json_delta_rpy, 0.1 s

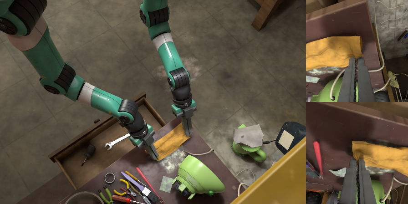R 335 -39 533, 55 10 -83, -17 99 0, 2. L 341 121 534, 55 -12 -82, 21 98 1, 3. Base. Camera 513 -270 1663, -28 29 -91, 61 79 6

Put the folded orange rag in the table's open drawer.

{"right": {"position": {"x": -1.5, "y": -0.4, "z": 0.6}}, "left": {"position": {"x": -1.0, "y": -0.5, "z": 0.9}, "grip": 0.06}}
